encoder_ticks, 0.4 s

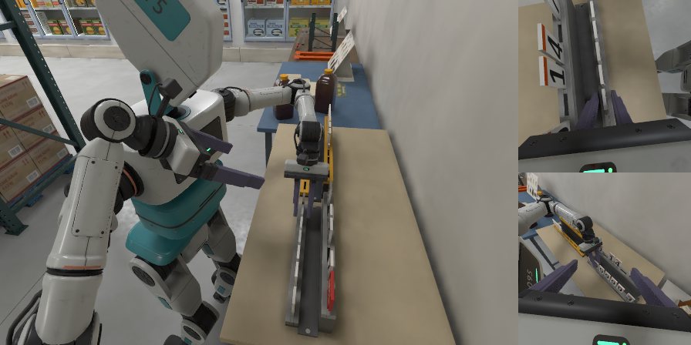R joints 89 46 -27 137 -74 89 39, 310 -67 384, 40 68 -61, 85 -53 -2, 128. L joints 80 60 -83 126 -92 70 -8, 388 143 72, 10 -36 -93, -96 -29 0, 30. Torso joints 369. Base. Camera 575 -462 734, -38 68 -62, 89 46 -3
3055,2577,1742,3606,1207,3059,2492,128,2957,2734,1103,3485,1003,2842,1957,30,369,0,0,2048

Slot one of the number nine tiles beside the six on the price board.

3055,2577,1742,3606,1208,3058,2492,128,2951,2737,1101,3485,996,2836,1955,0,369,0,0,2048
